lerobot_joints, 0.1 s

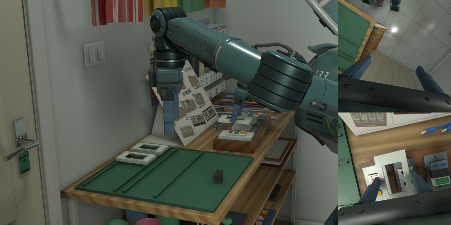R joints 117 118 -110 115 -103 83 13, 289 -556 921, 27 -6 -96, -27 -96 -1, 71. L joints 116 42 -92 92 -70 104 -128, 462 207 1122, 0 0 -100, 0 100 0, 110. Torso joints 368. Base. Camera 373 1166 1396, 9 -96 -26, -100 -9 -3
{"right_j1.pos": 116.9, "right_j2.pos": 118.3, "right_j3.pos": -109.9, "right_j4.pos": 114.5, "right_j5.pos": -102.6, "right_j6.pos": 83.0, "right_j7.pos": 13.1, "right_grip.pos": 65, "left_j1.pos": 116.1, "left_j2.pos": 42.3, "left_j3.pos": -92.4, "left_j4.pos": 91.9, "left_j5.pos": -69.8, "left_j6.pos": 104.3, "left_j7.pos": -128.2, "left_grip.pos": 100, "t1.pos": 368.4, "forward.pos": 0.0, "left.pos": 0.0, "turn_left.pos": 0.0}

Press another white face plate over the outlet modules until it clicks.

{"right_j1.pos": 116.5, "right_j2.pos": 121.8, "right_j3.pos": -109.8, "right_j4.pos": 112.2, "right_j5.pos": -103.0, "right_j6.pos": 82.1, "right_j7.pos": 7.0, "right_grip.pos": 56, "left_j1.pos": 116.0, "left_j2.pos": 42.2, "left_j3.pos": -92.5, "left_j4.pos": 91.9, "left_j5.pos": -69.9, "left_j6.pos": 104.2, "left_j7.pos": -128.2, "left_grip.pos": 100, "t1.pos": 369.0, "forward.pos": -0.1, "left.pos": 0.0, "turn_left.pos": 0.0}
